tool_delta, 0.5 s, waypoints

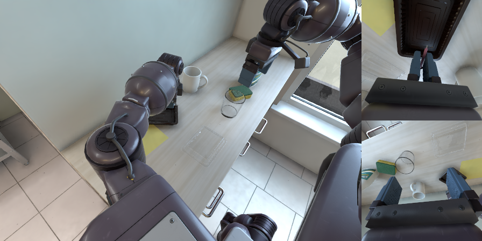R 250 300 451, 0 100 0, -70 0 -71, 94. L -6 499 504, 0 100 0, -2 0 100, 10. Camera 1441, 6 76 64, 100 -8 0

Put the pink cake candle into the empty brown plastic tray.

R500500500 L534487546501500500498
